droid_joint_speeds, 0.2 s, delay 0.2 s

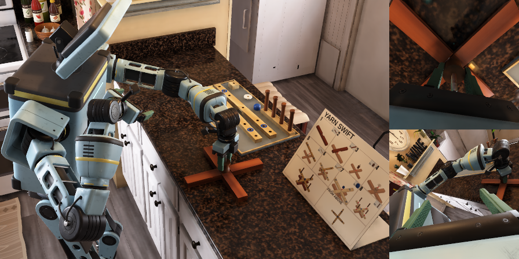R joints 73 50 -16 138 -69 71 34, 281 -115 411, 18 90 -40, 86 -35 -38, 110. L joints 89 8 -83 57 -102 90 -159, 565 58 55, 0 1 -100, 46 89 1, 43. Torso joints 510. Base. Camera 635 -1348 1209, -11 81 -58, 99 14 1

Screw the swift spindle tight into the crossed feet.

[0.00, 0.00, 0.00, 0.00, 0.00, 0.00, 0.00, 0.00, 0.00, 0.00, 0.00, 0.00, 0.00, 0.00, -0.01, 0.52, 0.000, 0.000, 0.000, 0.00]
